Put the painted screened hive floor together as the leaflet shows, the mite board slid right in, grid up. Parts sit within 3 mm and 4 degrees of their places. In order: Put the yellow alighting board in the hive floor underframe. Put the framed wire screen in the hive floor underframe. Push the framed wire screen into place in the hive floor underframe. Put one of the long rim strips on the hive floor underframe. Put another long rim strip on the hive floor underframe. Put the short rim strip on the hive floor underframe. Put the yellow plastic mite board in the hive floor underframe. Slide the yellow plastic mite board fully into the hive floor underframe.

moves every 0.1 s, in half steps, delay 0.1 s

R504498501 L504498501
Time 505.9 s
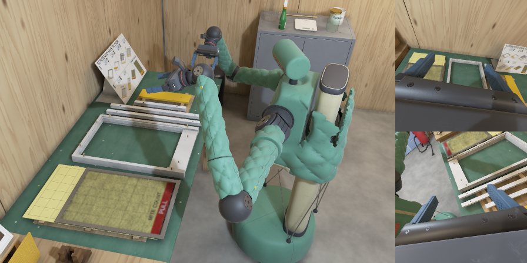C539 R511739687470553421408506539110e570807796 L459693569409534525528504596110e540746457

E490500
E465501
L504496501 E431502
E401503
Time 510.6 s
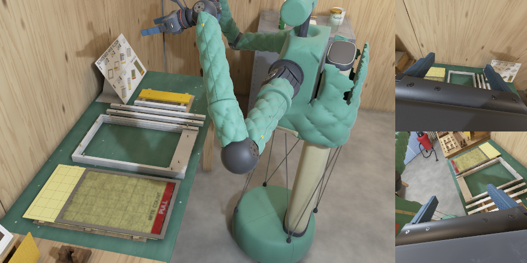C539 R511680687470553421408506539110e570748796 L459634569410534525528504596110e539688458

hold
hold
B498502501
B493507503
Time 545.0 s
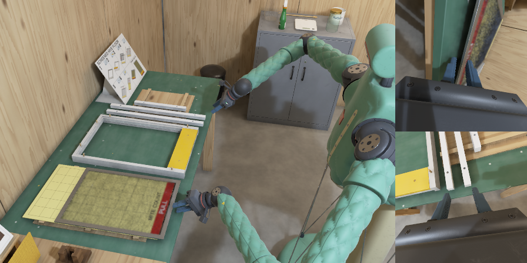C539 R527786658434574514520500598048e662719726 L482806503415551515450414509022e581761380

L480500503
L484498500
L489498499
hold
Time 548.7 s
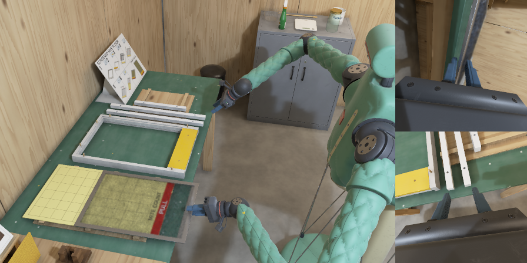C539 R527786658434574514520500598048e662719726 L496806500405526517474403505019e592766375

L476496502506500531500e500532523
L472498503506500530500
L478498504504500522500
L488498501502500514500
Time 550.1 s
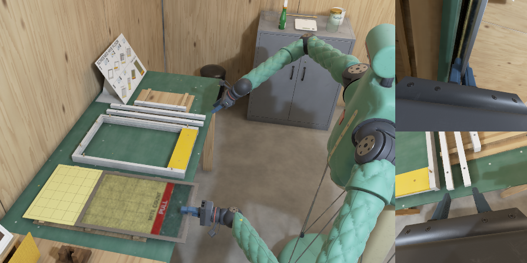C539 R527786658434574514520500598048e662719726 L489806501402500518500400500005e594775380

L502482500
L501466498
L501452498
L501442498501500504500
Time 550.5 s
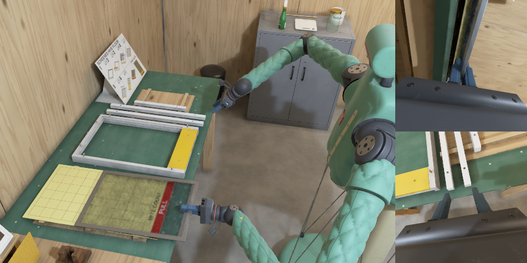C539 R527786658434574514520500598048e662719726 L489802501402502518498400500006e593773379

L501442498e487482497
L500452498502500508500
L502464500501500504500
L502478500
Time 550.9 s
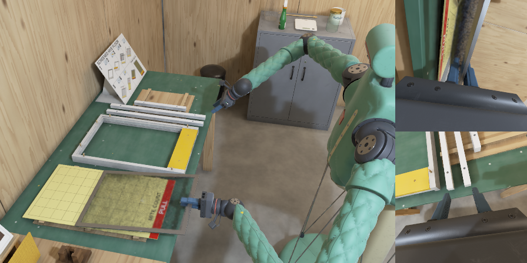C539 R527786658434574514520500598048e662719726 L489792501402500517500400500012e592769377

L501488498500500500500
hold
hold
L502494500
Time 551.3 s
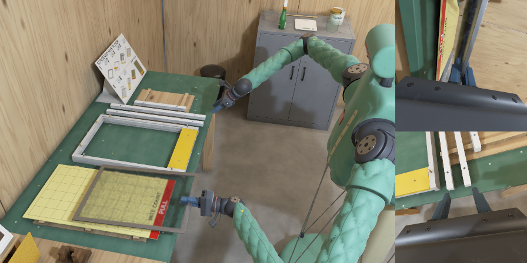C539 R527786658434574514520500598048e662719726 L489790501402502517498400501006e592768377

hold
L500494502
L503494514
L507496533
L510496563
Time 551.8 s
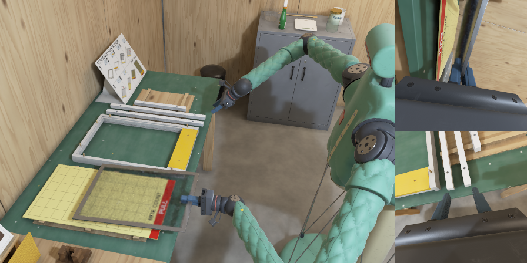C539 R527786658434574514520500598048e662719726 L490790503402502517498400501006e591769377

L514494587502502508500e464552569
L516494603
L516494610
L517496613501504506500e463558596
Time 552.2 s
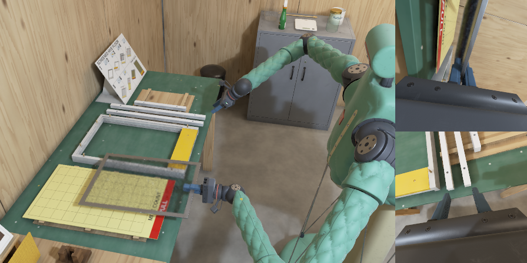C539 R527786658434574514520500598048e662719726 L492791522401501517499400500006e585778390

L518494611e463548596
L518494609e466548602
L517496605501502506500e471546603
L517496607e473540604
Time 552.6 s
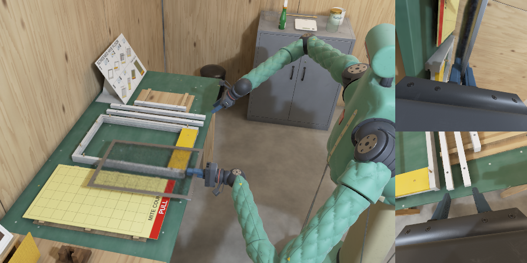C539 R527786658434574514520500598048e662719726 L495791545402500518500400500006e578790410

L517494607503504505500e475536605
L518494609e478532609
L517496607e480528608
L517496607e483524612
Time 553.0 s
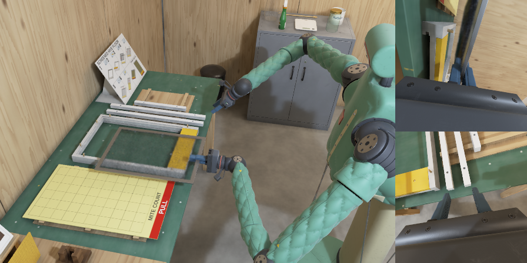C539 R527786658434574514520500598048e662719726 L498791569402499519501400499006e573797431

L517498599e487520602
L516502587501502506500e492516589
L514508569e496512573
L511512545501502504500
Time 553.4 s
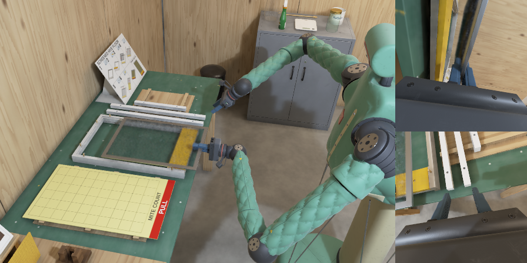C539 R527786658434574514520500598048e662719726 L501792589402498520502400499006e570802452

L509510529
L505508513
L503502505
hold
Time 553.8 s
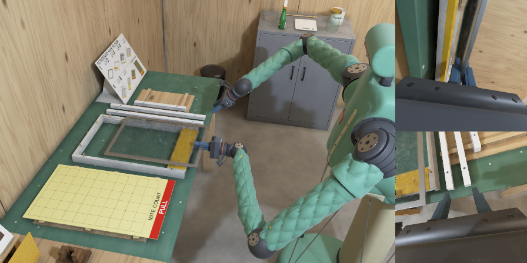C539 R527786658434574514520500598048e662719726 L502795595402499520501400499006e571804458

hold
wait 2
L501494498501498506500
L501492498
hold
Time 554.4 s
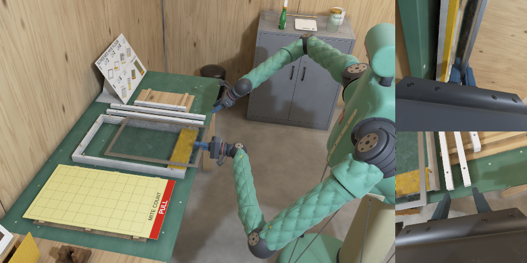C539 R527786658434574514520500598048e662719726 L502795595402498520502400499006e571804459

hold
hold
hold
L501494498501500504500
L501494498499500502500
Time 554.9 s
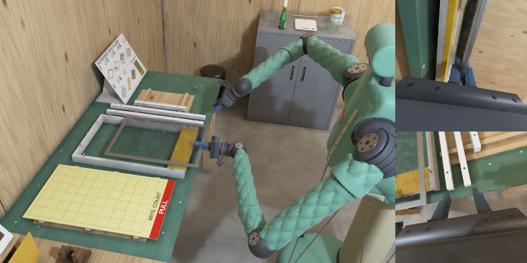C539 R527786658434574514520500598048e662719726 L502795595402498520502400499006e571804459

hold
L501494496501500504500
hold
hold
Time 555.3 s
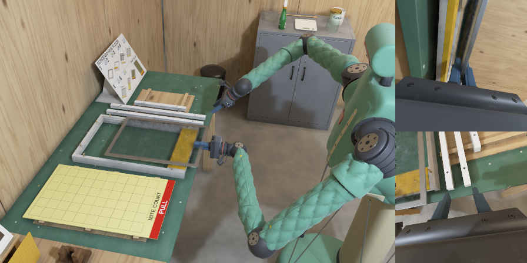C539 R527786658434574514520500598048e662719726 L502795595402500520500400500006e571804459

L502494500501500504500
hold
L501494498
hold
hold
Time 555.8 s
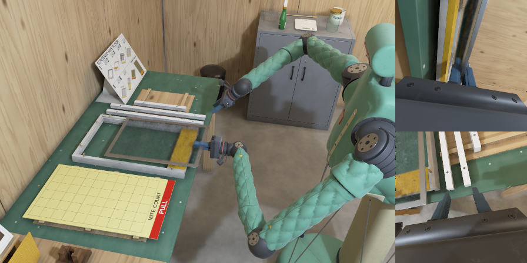C539 R527786658434574514520500598048e662719726 L502795595402500520500400500006e571804459

L501496498
L501498498
L501504498
L501508498
L501510498
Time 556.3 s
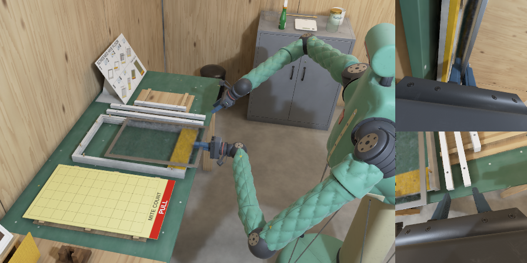C539 R527786658434574514520500598048e662719726 L502796595402500520500400500006e571804459

L502510500
L502510500
L503508497
Le495498503
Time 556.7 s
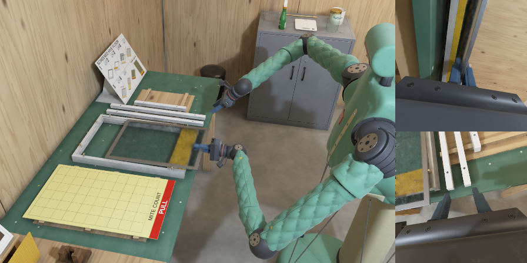C539 R527786658434574514520500598048e662719726 L502799595402500520500400500006e573805459

L501500498
hold
hold
hold
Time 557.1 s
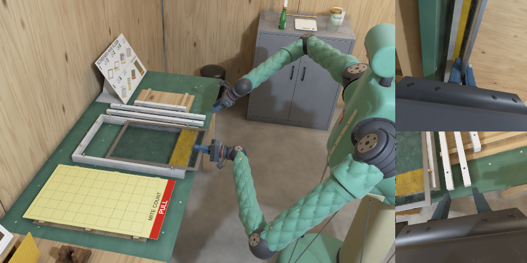C539 R527786658434574514520500598048e662719726 L502801595402500520500400500006e572805459

L501494498500500498518
hold
hold
hold
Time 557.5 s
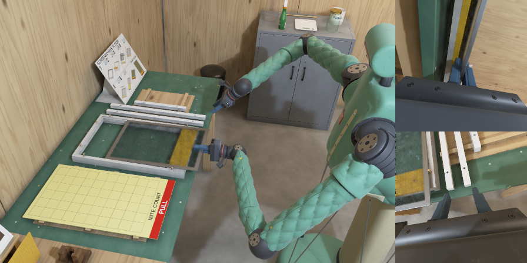C539 R527786658434574514520500598048e662719726 L502800595402502520498400500016e572805459

L501498498
hold
hold
hold
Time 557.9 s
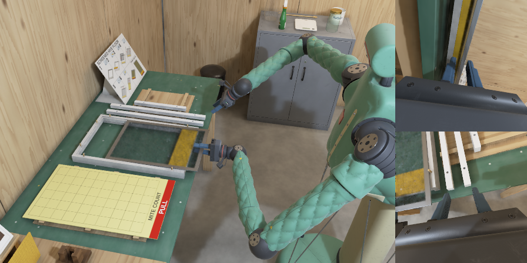C539 R527786658434574514520500598048e662719726 L502800595402501520499400500024e572805459

hold
hold
L501498498
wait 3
L510498498499500496500
L519498495498500490500
L531498492496500478500
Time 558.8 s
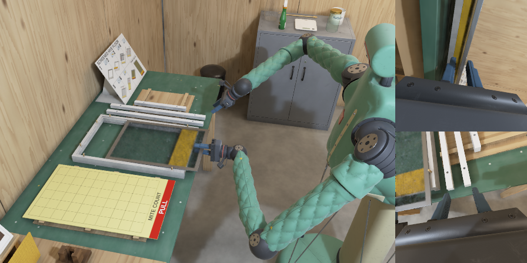C539 R527786658434574514520500598048e662719726 L503801595402503520497400501024e572805459

L539496490494500470500
L541496490493500467500e504504509
L539496492493500463500e501502512
L533496492494500462500e499500519
